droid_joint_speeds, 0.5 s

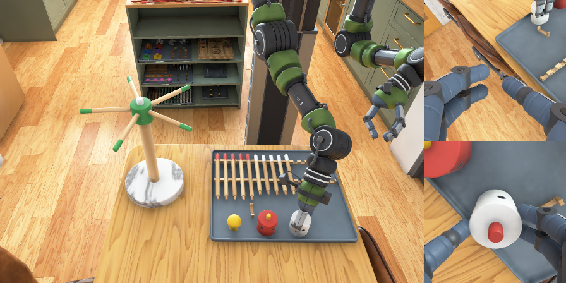R joints -20 47 33 -35 -56 -118, 737 -43 1006, 0 0 -100, -88 48 0, 44, tips 0 -32 145, 12 30 146, -12 30 147. L joints 16 -7 120 50 -101 27, 532 191 1132, 79 -28 -55, -52 -77 -36, 13, tips 0 16 145, 12 -14 146, -12 -14 147. Torso joints 816. Base. Camera 1234 -270 1762, -72 -2 -69, -3 100 0

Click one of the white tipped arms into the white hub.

[0.01, -0.14, 0.52, 0.10, -0.29, -0.18, 0.78, 0.000, 0.031, -0.016, 0.000, -0.027, -0.010, 0.000, -0.027, -0.010, -0.57, 0.26, -0.36, -0.91, -0.16, -1.21, 0.90, 0.000, 0.000, 0.000, 0.000, 0.000, 0.000, 0.000, 0.000, 0.000, 0.000, 0.000, 0.000, 0.000]
